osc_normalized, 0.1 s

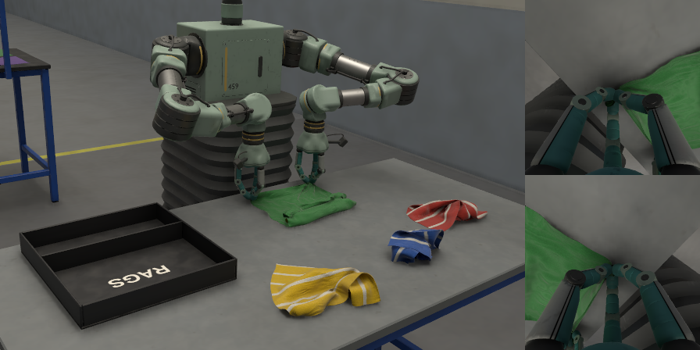R 298 -103 24, 0 0 -100, -100 -1 0, 1, tips 0 -9 147, 6 4 147, -7 4 148. L 285 121 24, -1 0 -100, 100 1 -1, 0, tips 0 8 144, 6 1 146, -9 -4 147. Base. Camera 1580 -1029 655, -75 56 -34, 59 81 4

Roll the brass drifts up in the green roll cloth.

[0.018, 0.001, 0.026, 0.000, 0.000, 0.000, 0.52, 0.000, 0.000, 0.000, 0.000, 0.000, 0.000, 0.000, 0.000, 0.000, 0.017, 0.000, 0.032, 0.000, 0.000, 0.000, 0.58, 0.000, 0.000, 0.000, 0.000, 0.000, 0.000, 0.000, 0.000, 0.000, 0.000, 0.000, 0.000]
